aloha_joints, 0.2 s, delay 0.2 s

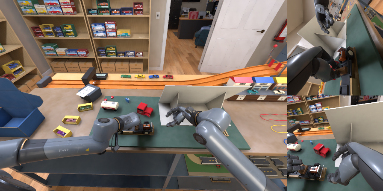R joints 23 37 -38 122 39 -62 71, 522 12 144, -14 65 -74, 99 9 -11, 25, tips 17 18 124, 26 75 125, 6 44 75, -13 40 66. L joints 5 75 -47 129 -13 -28 46, 495 186 79, 51 10 -85, -62 73 -29, 0, tips 16 -38 124, 24 -54 126, 6 -44 67, -13 -42 60. Torso joints 713. Base. Camera 130 25 617, 73 23 -64, 29 -96 0
[0.095, 1.317, -0.820, 2.247, -0.220, -0.496, 0.797, 0.00, 0.016, -0.038, 0.124, 0.024, -0.054, 0.126, 0.006, -0.044, 0.067, -0.013, -0.042, 0.060, 0.406, 0.645, -0.666, 2.133, 0.683, -1.079, 1.241, 0.26, 0.017, 0.018, 0.124, 0.026, 0.075, 0.125, 0.006, 0.044, 0.075, -0.013, 0.040, 0.066, 0.713, 0.000, 0.000, 0.000]

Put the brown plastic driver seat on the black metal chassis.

[0.100, 1.316, -0.826, 2.244, -0.211, -0.494, 0.795, 0.00, 0.019, -0.045, 0.122, 0.023, -0.047, 0.124, 0.006, -0.044, 0.068, -0.013, -0.042, 0.060, 0.406, 0.645, -0.666, 2.133, 0.683, -1.079, 1.241, 0.26, 0.017, 0.018, 0.124, 0.027, 0.075, 0.125, 0.006, 0.044, 0.074, -0.013, 0.040, 0.066, 0.713, 0.000, 0.000, 0.000]
